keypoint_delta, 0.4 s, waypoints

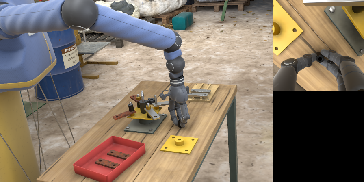R 94 791 1546, 0 100 0, -36 0 93, 8, tips 0 -15 175, 15 15 177, -15 14 177. Base. Camera 816, -5 37 93, 99 12 0

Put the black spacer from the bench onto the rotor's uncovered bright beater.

R497456503497500506503500492t500516493i500486494m500487495 B500500500
